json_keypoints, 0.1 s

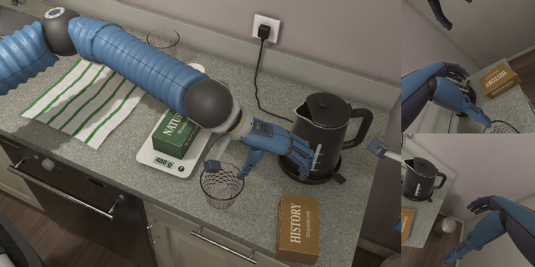R 702 -573 298, 0 0 -100, 100 0 0, 116, tips 15 -27 139, 23 111 142, 6 111 142, -11 111 137. L 659 -332 161, 12 -13 -98, -64 74 -18, 112, tips 15 22 140, 23 -105 142, 6 -105 142, -10 -106 137. Camera 238 -537 853, 44 44 -78, 70 -71 0
{"right": {"points": [702.2, -572.8, 417.9, 633.9, -572.7, 298.0, 770.1, -572.7, 297.8], "thumb": [15.0, -27.0, 138.7], "index": [23.1, 110.7, 142.2], "middle": [6.1, 111.0, 142.1], "ring": [-10.6, 111.5, 137.5]}, "left": {"points": [644.1, -316.0, 278.9, 616.3, -282.5, 149.1, 700.9, -380.6, 172.4], "thumb": [15.3, 21.7, 140.4], "index": [22.9, -104.9, 142.1], "middle": [6.0, -105.0, 142.1], "ring": [-10.4, -106.0, 137.4]}}

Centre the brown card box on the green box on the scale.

{"right": {"points": [702.2, -572.9, 417.5, 634.0, -572.8, 297.6, 770.2, -572.8, 297.5]}, "left": {"points": [647.5, -360.8, 257.3, 623.4, -328.6, 126.4, 700.8, -431.8, 153.1], "thumb": [15.3, 21.5, 141.1], "index": [22.9, -104.7, 142.1], "middle": [6.0, -104.9, 142.1], "ring": [-10.5, -106.5, 137.4]}}
